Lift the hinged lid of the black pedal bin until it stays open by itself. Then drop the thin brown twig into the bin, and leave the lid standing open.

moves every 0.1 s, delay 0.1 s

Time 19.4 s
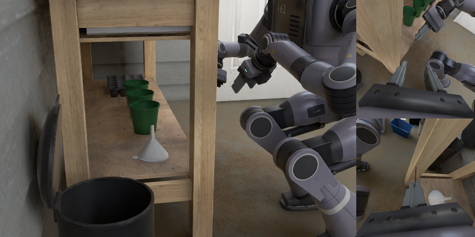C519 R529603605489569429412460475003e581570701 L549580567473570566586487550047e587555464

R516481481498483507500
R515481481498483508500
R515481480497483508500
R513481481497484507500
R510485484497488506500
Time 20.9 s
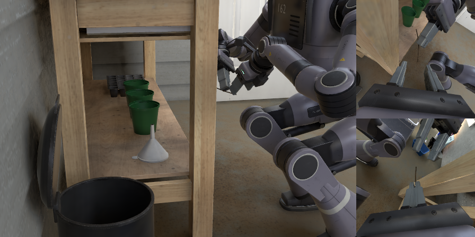C519 R540589590507564423439442446003e570572694 L547583572472570566587489549047e585558467

L494515522501500502500
L494514519501500502500
L494513516
L495510512
L497507509500501500500
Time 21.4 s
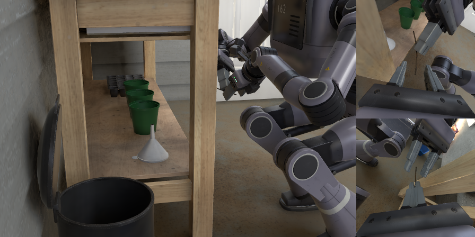C519 R540589590507564423439442446003e570572694 L544591583471568567587490548047e580566476

L499503505
hold
hold
L500500500500500501460
L500500500500500501460
L500500500500500500460
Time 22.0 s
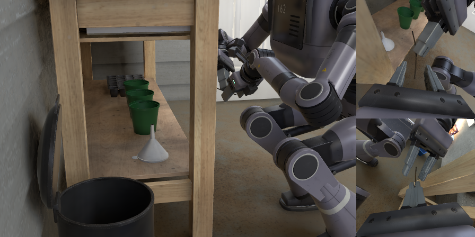C519 R540589590507564423439442446003e570572694 L543592585471568568588491547047e579567479

hold
hold
hold
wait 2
L500500500500500500467
hold
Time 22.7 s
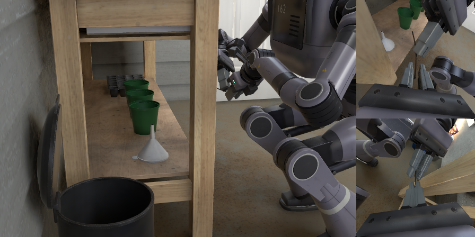C519 R540589591507564423439442446003e570572694 L543592585471568567588491547007e579567479

hold
hold
hold
hold
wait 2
R499500499500500501540
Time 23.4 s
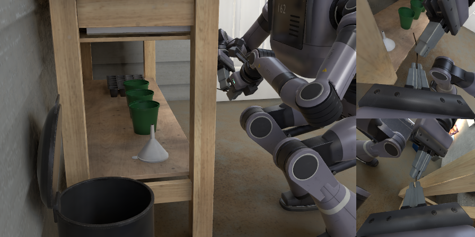C519 R541589591508564423439442446003e570572694 L543592584470568567587491548003e579567479

R499500499500500501540
R499500499500500500540
R500500500500500500532
hold
hold
R500499502
